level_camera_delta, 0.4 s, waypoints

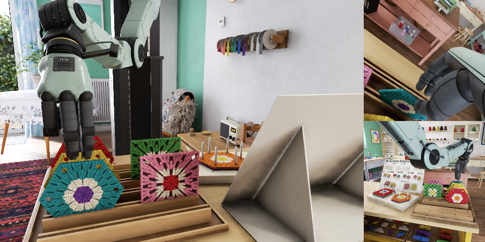R -178 141 441, 0 100 0, 34 0 -94, 18, tips 19 38 149, 31 75 150, 9 75 150, -13 48 80. Camera 304, 0 20 98, 100 -2 0

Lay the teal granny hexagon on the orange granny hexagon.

R502529500499500500499t500500500i500500500m500500500r500500499
